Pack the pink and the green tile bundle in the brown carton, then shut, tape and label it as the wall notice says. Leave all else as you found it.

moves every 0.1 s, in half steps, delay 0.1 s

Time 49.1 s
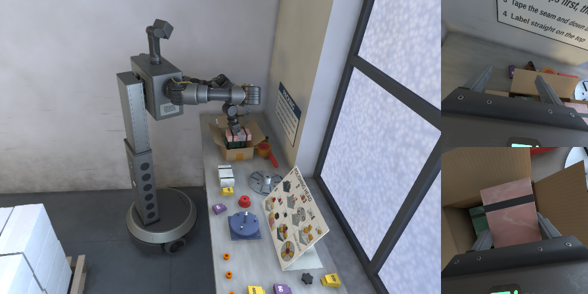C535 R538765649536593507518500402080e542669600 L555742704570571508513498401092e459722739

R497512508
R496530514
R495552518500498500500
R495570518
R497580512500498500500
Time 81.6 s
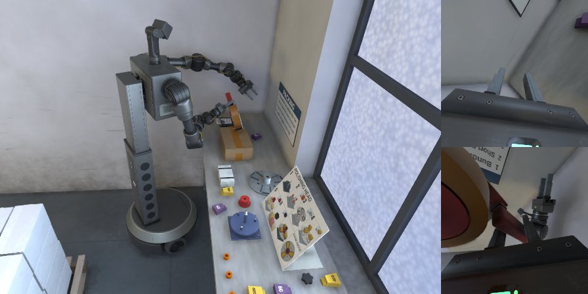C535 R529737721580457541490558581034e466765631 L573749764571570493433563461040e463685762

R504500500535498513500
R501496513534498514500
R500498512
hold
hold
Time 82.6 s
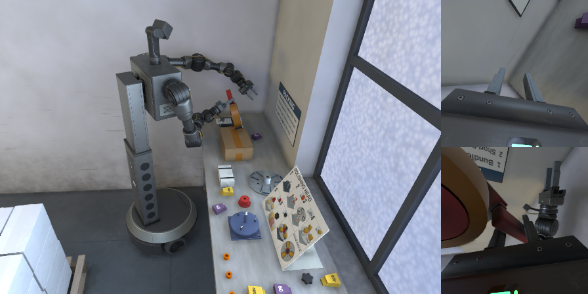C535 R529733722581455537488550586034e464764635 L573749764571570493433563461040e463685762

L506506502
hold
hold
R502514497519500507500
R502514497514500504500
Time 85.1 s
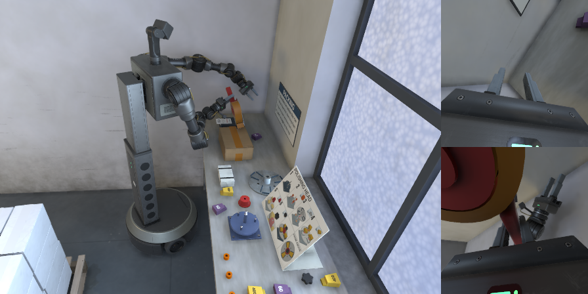C535 R529728724580463547499579562022e472763631 L574750764571570493433563461040e464685761

R500486507500498522500e490498515
Re495498511
hold
hold
R508486484
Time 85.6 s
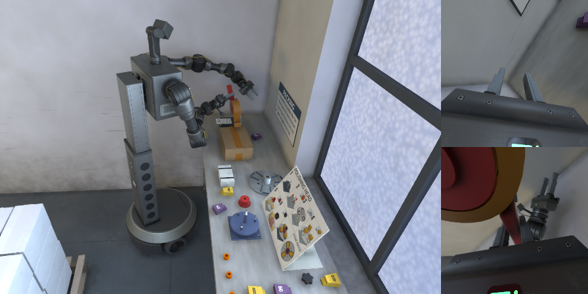C535 R529726725583471548491578562022e471763634 L574750764571570493433563461040e464685760

R518472464
R533454441
R543444421
R543444404502500501500
R537454393506502502500e538498422
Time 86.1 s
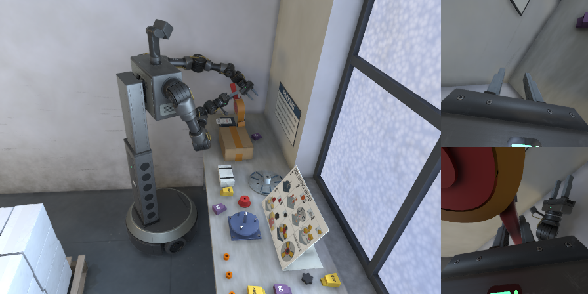C535 R537716710583472548490577563022e479763623 L574750764571570493433563461040e464685760

R526474386511504505500e521500416
R517490380516506505500e506502409
R510500376519506507500e493502403
R509504375522506507500e491498399
R510506376525506506500e489492398
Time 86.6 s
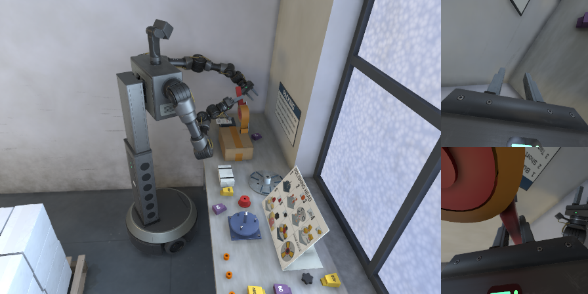C535 R541713681586470541488567574022e480763600 L574750764571570493433563461040e464685760

R510506376525506506500e489486395
R510506376526504507500e488478393
R509504375528504508500e488472393
R509504375531504508500e475470394
R510504373533504507500e463468398
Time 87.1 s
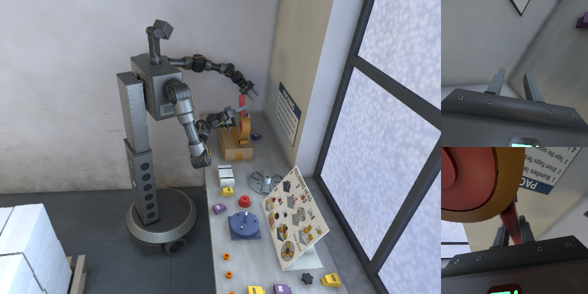C535 R544715651590468530487546588022e477758574 L574750764571570493433563461040e464685760

R509506375535502508500
R507506374538502508500e460456403
R509504375539502506500e450454411
R509506375541502507500e446452421
R508510377543502506500e449450424
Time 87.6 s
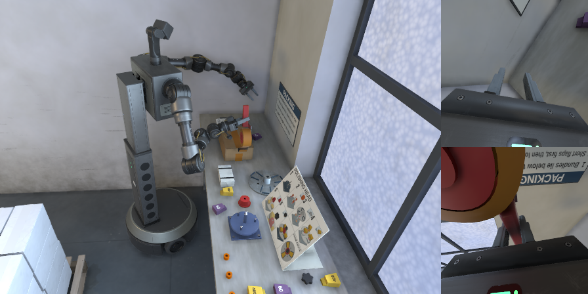C535 R546717621592466519485514598022e466747550 L574750764571570493433563461040e464685760

R506522387543500506500e452456438
R503544417536500504500e458476466
R501564451527500503500e466500495
R499568487e474520519
R496558509506502502500e483526527
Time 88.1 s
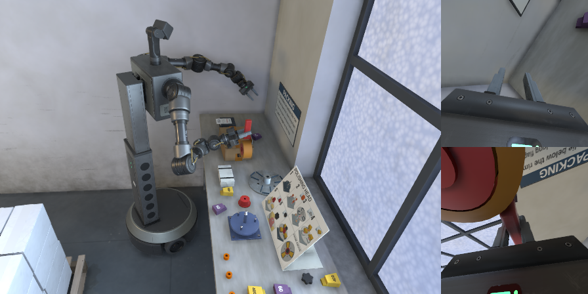C535 R547728603593465510485487598022e456743543 L574750764571570493433563461040e464685760

R496534514
hold
hold
R500498500
hold
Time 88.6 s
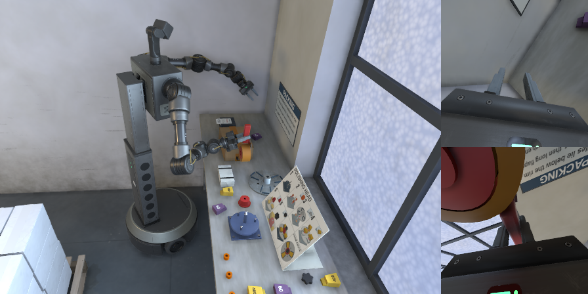C535 R547733605594466509486486598022e455745545 L574750764571570493433563461040e464685760

R498504511
R494514527503500499500
R494522539504500500500
R492524542
R494518539
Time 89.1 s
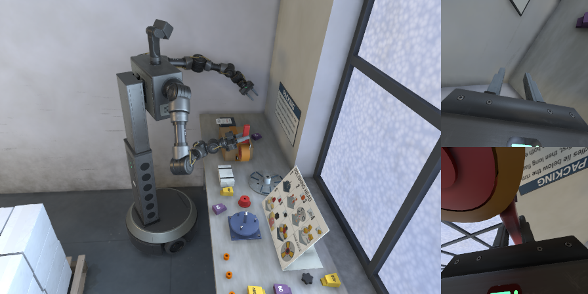C535 R546736611594466508486484598022e454750552 L574750764571570493433563461040e464685760

R494512532
R496496521500498500500
R497482512
R497474508
hold
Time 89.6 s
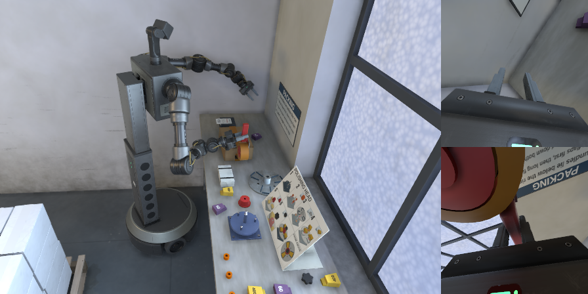C535 R545736615594466510485487598022e454752554 L574750764571570493433563461040e464685760

hold
L498500503
hold
R499492502 L499500502
R498476503
R497458505
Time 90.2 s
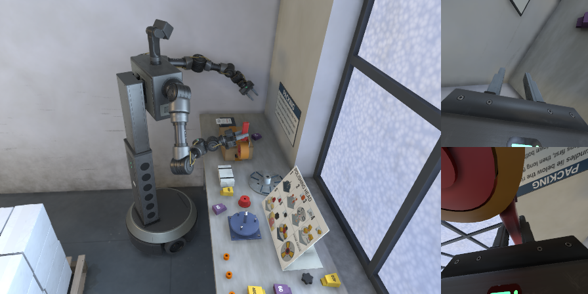C535 R545734615594466510485487598022e454752554 L574750764571570493433563461040e464685760

R497448505
R498446506
R500462504
hold
hold
